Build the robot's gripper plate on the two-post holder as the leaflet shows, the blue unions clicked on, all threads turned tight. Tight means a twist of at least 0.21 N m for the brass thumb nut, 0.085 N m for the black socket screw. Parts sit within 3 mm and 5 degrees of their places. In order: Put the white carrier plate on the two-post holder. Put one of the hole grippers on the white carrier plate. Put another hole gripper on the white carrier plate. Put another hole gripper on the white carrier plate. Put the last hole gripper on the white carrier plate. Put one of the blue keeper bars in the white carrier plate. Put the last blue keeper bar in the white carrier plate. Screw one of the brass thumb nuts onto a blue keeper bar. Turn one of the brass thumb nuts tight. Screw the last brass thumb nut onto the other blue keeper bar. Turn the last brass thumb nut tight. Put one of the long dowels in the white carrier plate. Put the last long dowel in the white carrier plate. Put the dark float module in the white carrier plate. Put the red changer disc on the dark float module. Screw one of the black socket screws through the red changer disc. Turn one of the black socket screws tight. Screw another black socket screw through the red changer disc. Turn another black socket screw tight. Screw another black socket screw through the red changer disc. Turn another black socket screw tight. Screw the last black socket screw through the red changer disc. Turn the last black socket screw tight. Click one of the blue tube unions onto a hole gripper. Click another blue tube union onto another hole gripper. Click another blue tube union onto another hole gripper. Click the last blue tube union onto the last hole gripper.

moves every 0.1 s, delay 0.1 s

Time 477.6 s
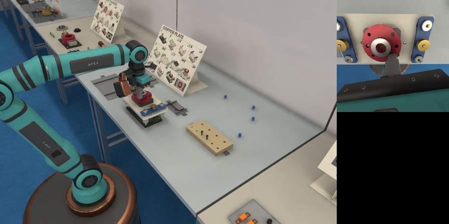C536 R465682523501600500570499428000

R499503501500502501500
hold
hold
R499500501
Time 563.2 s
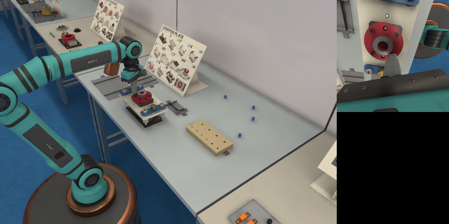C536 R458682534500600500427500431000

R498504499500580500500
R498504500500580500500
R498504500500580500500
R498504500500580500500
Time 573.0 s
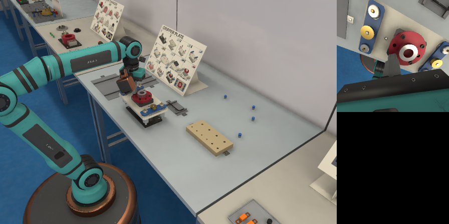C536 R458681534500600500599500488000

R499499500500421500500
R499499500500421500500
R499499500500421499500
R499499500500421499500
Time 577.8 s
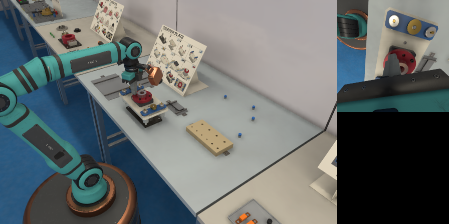C536 R458682534501600500564499577000

R499503501500580501500
R499503501500580501500
R499503501500580501500
R499503501500580500500
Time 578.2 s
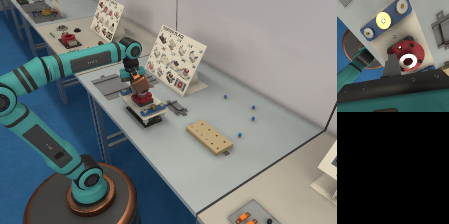C536 R458682534500600500600500504000

R499503501500576500500
R499503501500557500500
R499503501501535501500
hold
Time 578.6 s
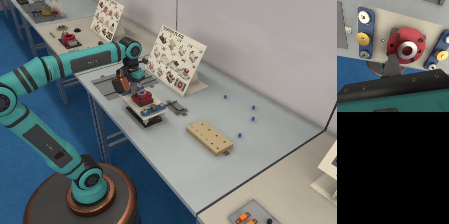C536 R458682534501600500582499442000

hold
hold
hold
R499500500500500500500
R499497500500497500500
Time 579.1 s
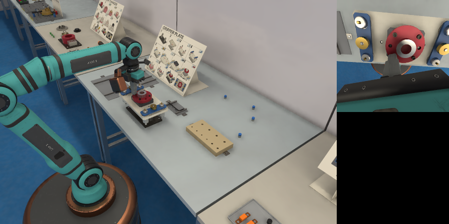C536 R458682534500600500579500438000

R499496500500478500500
R499496500500456500500
R499497500500438500500
R500498500500429500500
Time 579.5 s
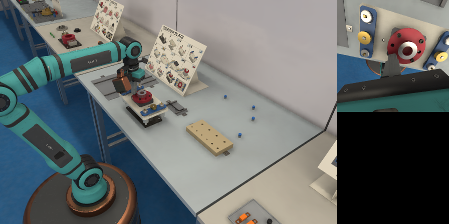C536 R458682534500600500595500468000

R500499500500426500500
R499499500500424499500
R499499500500424499500
R499499500500424499500
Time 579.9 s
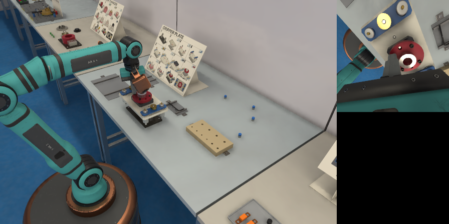C536 R458682534500600500589500545000

R499499500500424500500
R499500500500424500500
R499500499500424500500
R499499499500424500500
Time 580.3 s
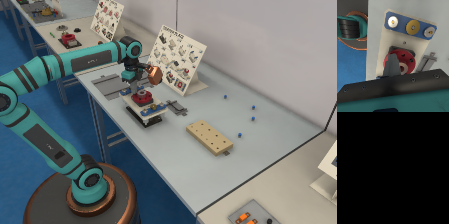C536 R458682534500600500530500595000

R499499499500424500500
R499499500501424500500
R500499500501424500500
R500499500501424500500
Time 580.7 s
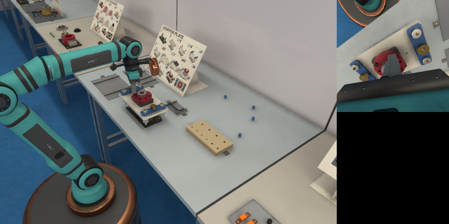C536 R458682534500600500452500588000

R500499500500424500500
R499499500500424500500
R499499499500424500500
R499499499500424500500
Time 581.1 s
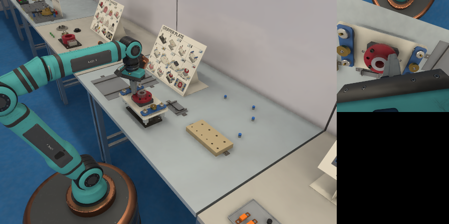C536 R458682534500600500404500527000

R499499499500424500500
R499500500500424500500
R500500500500424500500
R500500500500424500500
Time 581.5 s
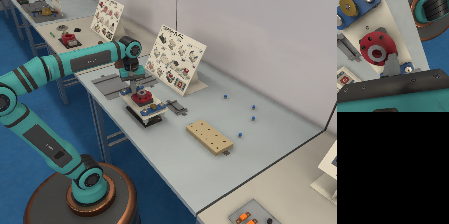C536 R458682534501600500414501449000

R500499500500424500500
R499499500499424500500
R499499500499424500500
R499500500499427500500
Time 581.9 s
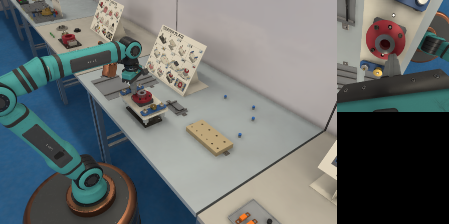C536 R458682534501600500477501403000

R499502500499446500500
R499506500500468500500
R500508500500486500500
R500508500500499500500
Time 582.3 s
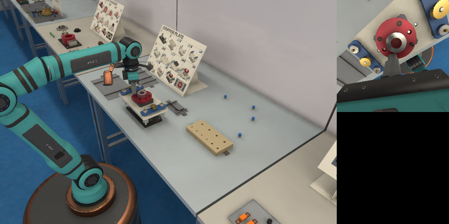C536 R458682534500600500523500403000

R500508500500519500500
R500508500500541500500
R500508500500558501500
R500508499500567501500
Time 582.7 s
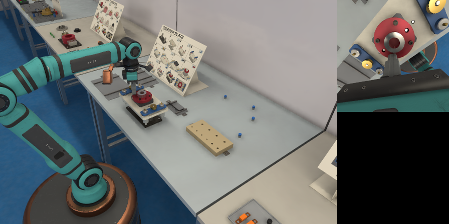C536 R458683534501600501494501400000

R499508499500570501500
R499508499500571501500
R499508499500571500500
R499508499500571500500
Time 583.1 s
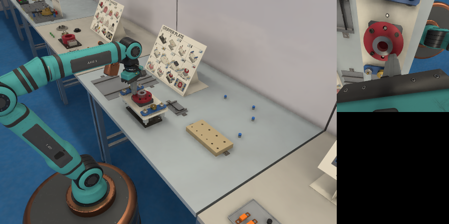C536 R458683534500600500429501429000

R499508499500571500500
R499508499500572501500
R498508500500572501500
R499508500500572501500
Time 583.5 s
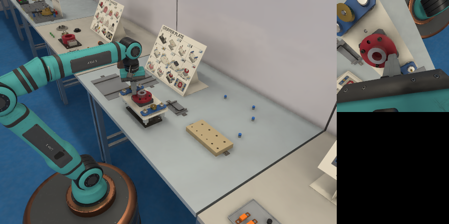C536 R458683534500600500400500495000

R499508501500572500500
R499508501500572500500
R499508501500572500500
R500508500500568500500
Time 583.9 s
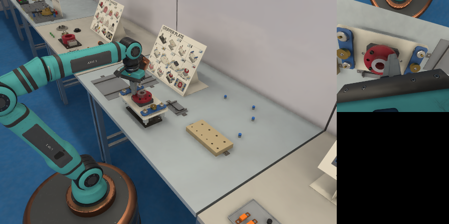C536 R458683534500600500423500564000

R500508500500551500500
R500508500500531500500
hold
hold
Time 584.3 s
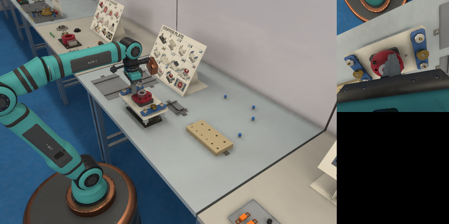C536 R458683534500600500456500590000

hold
hold
R499502500
R499498500500501500518
R498497499
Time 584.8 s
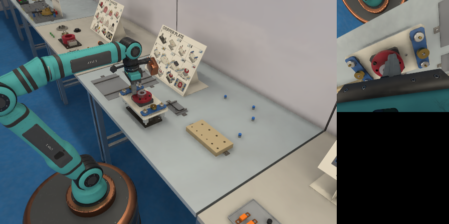C536 R458683534500600500459500591001

R497497499
R497499499
R497502499
hold
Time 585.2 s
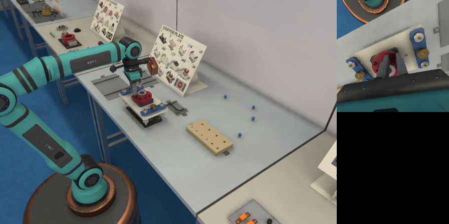C536 R457682534500600500459500591018

R499502500
hold
R500500500500500500491
hold
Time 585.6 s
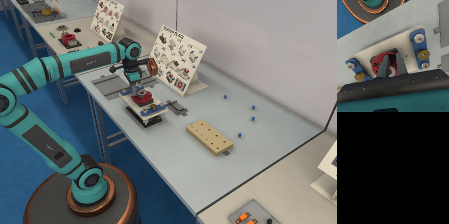C536 R457683534500600500459500591018

hold
hold
R499499500500500500497
hold
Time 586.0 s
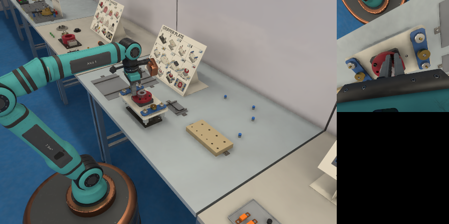C536 R457683534500600500459500591008

R499499500500502500500
R499499501500511500500
R499499501500523500500
R499499501500532500500
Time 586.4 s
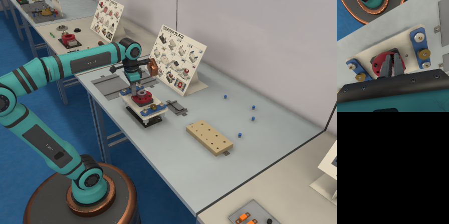C536 R457683534500600500467500594008

R499499501500537500500
R499499501500539500500
R499499501500540500500
R499499501500540500500
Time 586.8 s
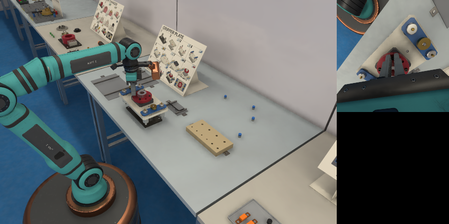C536 R457683534500600500506500600009

R499499501500540500500
R499499501500540500500
R500499501500540500500
R500499501500539500500
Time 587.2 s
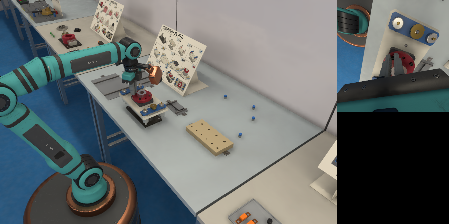C536 R457683535500600500547500588008

R500499501500537500500
R500499500500527500500
R499499500500517500500
hold
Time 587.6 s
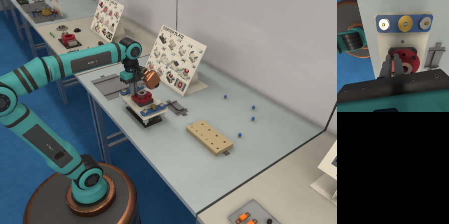C536 R457683535500600500572500569008

R499499500
hold
hold
R499499500500500500507
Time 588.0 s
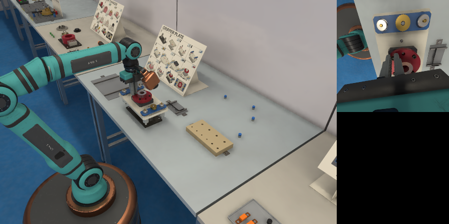C536 R457683535500600500574500567008

hold
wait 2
R499498500
R499491499500497500500
R500484500500492500500
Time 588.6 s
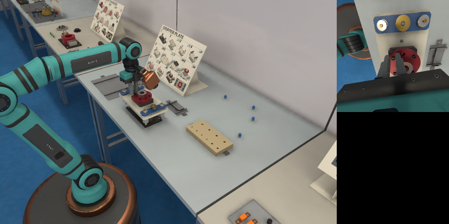C536 R457683535500600500574500567015

R500481500500477500500
R501483501500461500500
R503486502500447500500
R506489504500440500503
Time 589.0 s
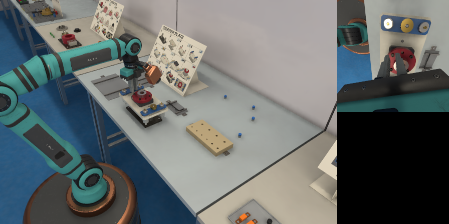C536 R458678535500600500549500587015

R508492506500436500500
R509494507500435500500
R510496507500434500500
R510498507501434500500
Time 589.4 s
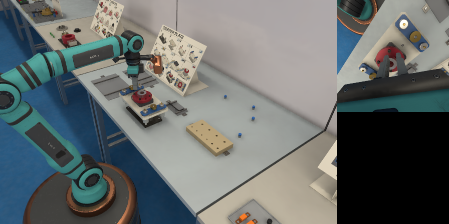C536 R460676537500600500483500599018

R511500507501434500500
R511501508501435500500
R511502508500435500500
R511503508500435500500
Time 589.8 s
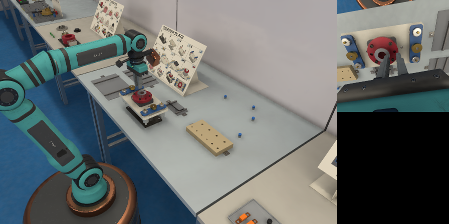C536 R464676539500600500424500565018

R510503507500434500500
R510504507500435500500
R509506506500436500500
R507507505500441500500
